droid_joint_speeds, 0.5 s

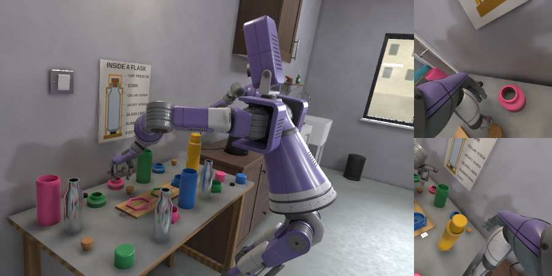R joints 119 78 -78 129 -101 71 -143, 446 -240 295, 0 0 -100, 96 29 0, 96, tips 15 -11 123, 24 105 124, 6 106 125, -10 40 66. L joints 116 42 -117 90 53 -74 114, 581 289 76, -1 0 -100, -60 -80 1, 41, tips 15 -19 125, 24 -74 125, 6 -75 126, -10 -41 66. Torso joints 433. Base. Camera -246 1052 571, 47 -85 -24, -85 -51 13

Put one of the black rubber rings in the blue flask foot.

[0.00, 0.00, 0.00, 0.00, 0.00, 0.00, 0.00, 0.00, 0.000, 0.000, 0.000, 0.000, 0.000, 0.000, 0.000, 0.000, 0.000, 0.000, 0.000, 0.000, -0.17, 0.02, 0.08, -0.81, 0.15, 0.60, -0.77, 0.57, 0.000, 0.000, 0.000, 0.000, 0.000, 0.000, 0.000, 0.000, 0.000, 0.000, 0.002, 0.000, 0.000, 0.000, 0.000, 0.000]
